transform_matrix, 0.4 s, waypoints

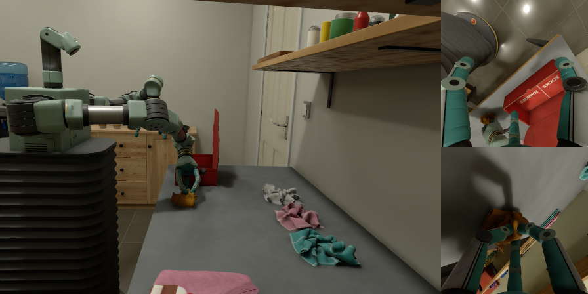R 516 -56 46, 10 -74 -67, 9 -66 74, 7, tips 0 -9 147, 11 8 147, -10 7 149. L 338 331 199, 0 0 -100, 26 97 0, 142, tips 0 82 147, 71 -41 147, -71 -41 147. Base. Camera 526 -1142 443, 9 98 -20, 100 -9 4
right matrix: 0.990 0.091 0.104 0.516 0.138 -0.661 -0.737 -0.056 0.001 0.745 -0.668 0.046; gripper: 0.007; thumb: 0.000 -0.009 0.147; index: 0.011 0.008 0.147; middle: -0.010 0.007 0.149
left matrix: -0.966 0.260 -0.001 0.338 0.260 0.966 0.000 0.331 0.001 0.000 -1.000 0.199; gripper: 0.142; thumb: 0.000 0.082 0.147; index: 0.071 -0.041 0.147; middle: -0.071 -0.041 0.147
base: 0.000 0.000 0.000

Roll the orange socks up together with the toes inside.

right matrix: 0.990 0.098 0.098 0.516 0.138 -0.682 -0.718 -0.048 -0.004 0.725 -0.689 0.040; gripper: 0.000; thumb: 0.000 0.002 0.142; index: 0.000 0.000 0.140; middle: 0.006 -0.004 0.139
left matrix: -0.965 0.260 -0.002 0.337 0.260 0.965 -0.002 0.330 0.002 -0.002 -1.000 0.199
